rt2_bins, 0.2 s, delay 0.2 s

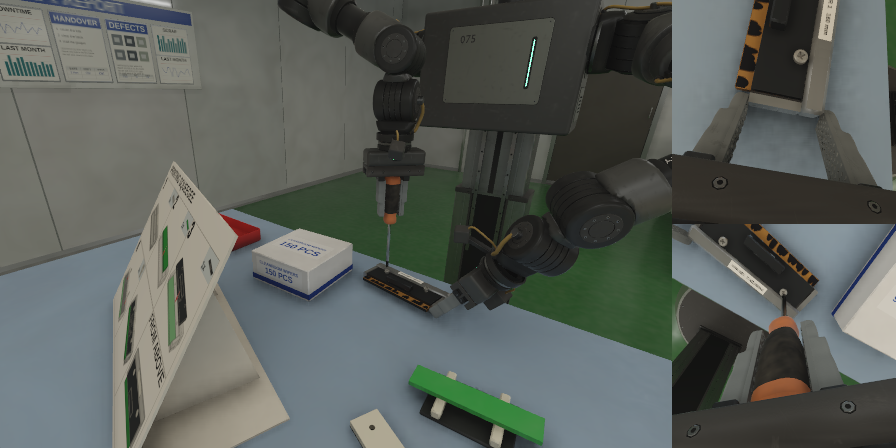R 443 -75 168, 0 0 -100, 69 -72 0, 29. L 469 71 18, -11 -60 -79, -98 18 0, 58. Base. Camera 1035 232 392, -75 -56 -36, -60 80 0

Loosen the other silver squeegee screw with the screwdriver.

0 128 128 128 127 126 36 254 128 128 128 128 128 128 144 128 128 128
